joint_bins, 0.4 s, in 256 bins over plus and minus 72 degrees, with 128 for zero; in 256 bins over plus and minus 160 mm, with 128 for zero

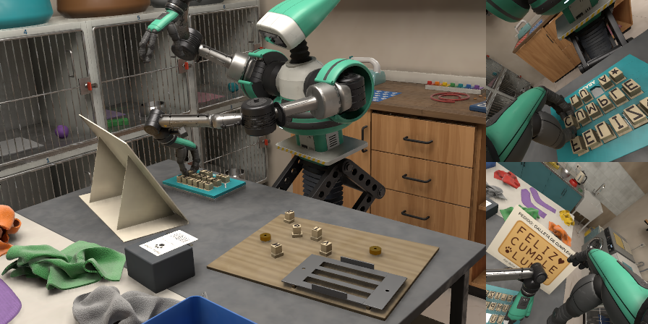R joints 128 39 -69 94 -95 107 -126, 479 -131 425, 0 0 -100, 100 0 0, 96, tips 15 -12 123, 21 106 124, 4 106 125, -13 107 122, -28 104 102. L joints 91 -9 -87 45 119 -100 -107, 439 -118 45, -3 0 -100, 96 28 -3, 15, tips 15 -32 124, 24 -61 126, 7 -62 125, -10 -43 56, -22 -42 51. Torso joints 224. Base. Camera 1272 1498 667, -52 -80 -32, -83 56 -6

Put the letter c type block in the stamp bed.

128 128 128 128 128 128 128 255 128 128 128 128 128 128 128 128 128 128 128 128 128 128 128 127 128 128 127 128 128 128 3 126 140 132 129 122 130 129 123 131 128 128 128 128 128 128 128 128 128 128
